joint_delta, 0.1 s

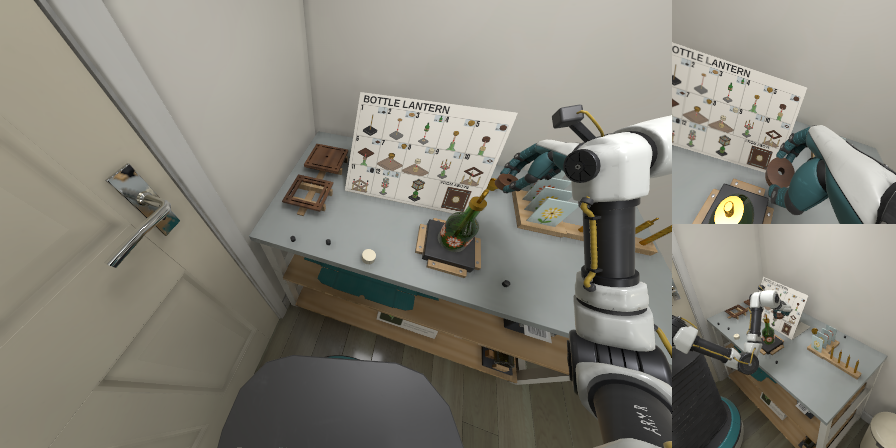R joints 37 40 115 41 -96 45, 552 -353 947, 13 32 -94, 93 -36 1, 36, tips 15 21 124, 24 71 126, 6 73 125, -10 42 56, -22 42 51. Torso joints 234. Base. Head 4 46. Camera 137 1 1320, 59 5 -81, 7 -100 -1

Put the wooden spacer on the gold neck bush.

R546473559523407510486t503521495i498487497m500493498r500501499l501499501 B500500500
